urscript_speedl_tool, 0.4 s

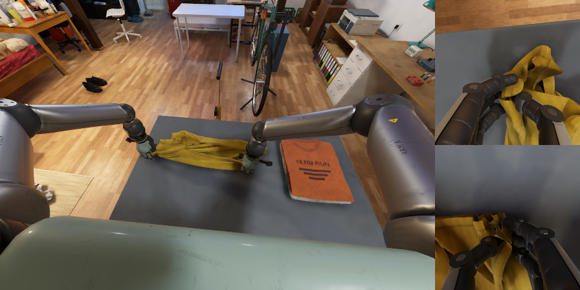R 159 715 352, 1 100 8, -25 8 -96, 9, tips 0 -14 146, 23 3 147, 0 13 146, -23 4 147. L -363 713 431, 0 100 0, 27 0 96, 1, tips 0 9 144, 23 5 143, 0 -9 149, -23 2 144. Base. Head 5 55. Camera 735, 0 82 57, 100 0 0

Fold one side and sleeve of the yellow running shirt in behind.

speedl(in_tool([0.000, 0.000, 0.000, 0.00, 0.00, 0.00]), a=5) # right
rq_move(255) # right
set_thumb([0.000, 0.037, -0.021]) # right
set_index([0.000, -0.021, -0.010]) # right
set_middle([0.000, -0.019, -0.008]) # right
set_ring([0.000, -0.019, -0.007]) # right
speedl(in_tool([0.000, 0.000, 0.000, 0.00, 0.00, 0.00]), a=5) # left
rq_move(255) # left
set_thumb([0.000, 0.000, 0.000]) # left
set_index([0.000, 0.000, 0.000]) # left
set_middle([0.000, 0.000, 0.000]) # left
set_ring([0.000, 0.000, 0.000]) # left
set_base([0.000, 0.000, 0.000])
set_head([0.00, 0.00])
